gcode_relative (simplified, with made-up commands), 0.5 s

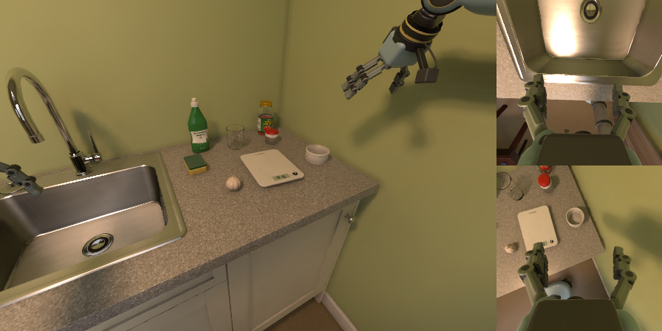R 487 -576 1210, 51 -20 -84, -36 -93 1, 104. L 614 241 1070, 0 0 -100, 0 -100 0, 104. Camera 150 -42 1330, 75 -40 -53, -47 -88 0

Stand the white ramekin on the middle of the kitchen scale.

T1 G91 G1 X4.2 Y-0.3 Z1.9 A0.2 B-1.2 C-0.9 S104.0
